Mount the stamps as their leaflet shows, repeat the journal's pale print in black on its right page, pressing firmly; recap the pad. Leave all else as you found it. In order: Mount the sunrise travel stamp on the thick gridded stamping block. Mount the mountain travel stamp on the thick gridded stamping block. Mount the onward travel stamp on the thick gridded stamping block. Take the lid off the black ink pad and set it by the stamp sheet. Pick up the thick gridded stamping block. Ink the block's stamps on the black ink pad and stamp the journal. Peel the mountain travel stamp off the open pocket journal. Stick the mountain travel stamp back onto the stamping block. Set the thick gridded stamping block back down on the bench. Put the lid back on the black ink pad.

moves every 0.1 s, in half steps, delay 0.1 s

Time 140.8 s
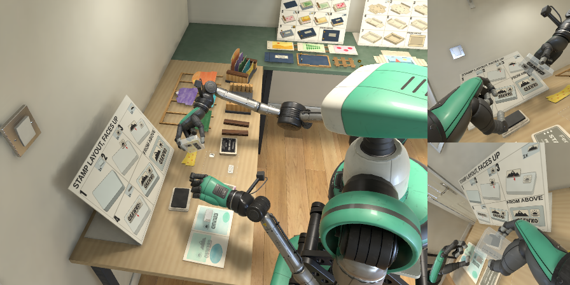C544 R483685432524538411406533489056t514512624i523583625m506583625r490543556l478542551e576681469 L490694395446569548571568482021t516479606i517429606m506456573r490460565l479461559e580721312

R511500538535498510500 L510522485476490471500t500499500i500504500m500501500r500500499l500500499e448496511
R511500538533500509500 L509526482477490469500t500494498i501508498m500500497r500500497l500500497e447492508
R510498534530500508500 L509526477477490469500t500499500i500499500m499500500r499500500l501500500e454492513
R508498524523500507500 L511528477478490467500m500500501r500500501l500500501
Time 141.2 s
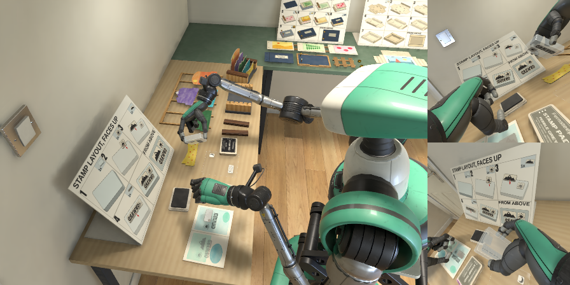C544 R485687442521563425404527496056t514512624i523583625m506583625r490543556l478542551e578678473 L492701392460587530586547478015t517475606i517434607m506457573r490460565l478461558e570720313

R506500516516500503500 L514530476478490467500
R503500508508500502500 L514530480480492468500e466494519
L511530481480492468500t500501500e454488509
L506526483480492468500e456486514
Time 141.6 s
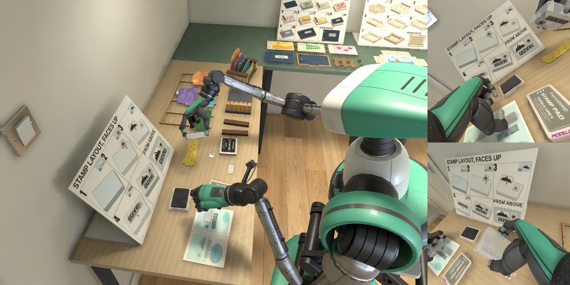C544 R486687446519572434403524499056t515512624i523583625m506583625r490543556l478542551e580676476 L495707386479597514595524479017t517476606i517430607m506457574r490460566l478461559e564719318

L502524487483494470500e466490524
L502524492488496479500
Rt502538490i500481498 L502528496493498488500
L501518498
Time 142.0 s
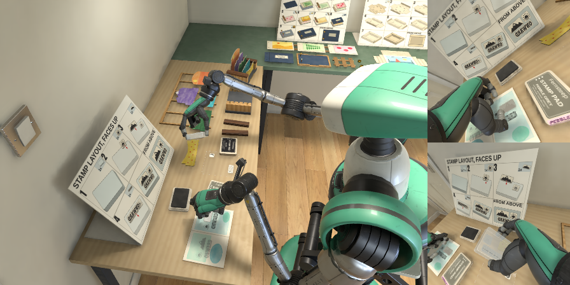C544 R486687446519572434403524499056t515512624i523583625m506583625r490543556l478542551e580676476 L496713383498600502598502482018t517476606i517430607m506457574r490460566l478461559e557718321

hold
hold
hold
L499512502500502500500
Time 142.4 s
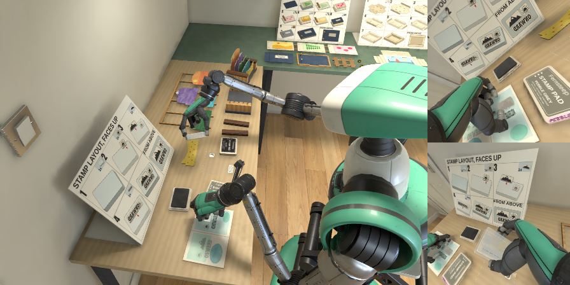C544 R486687446519572434403524499056t513512624i525582626m506583625r490543556l478542551e580676476 L497715382500600500598500482018t517476606i517430607m506457574r490460566l478461559e558718321

Rt505538490i498482497m499480495 L498524504
L500528504500502500500
L501526503500502500500
R500498500 L501522503
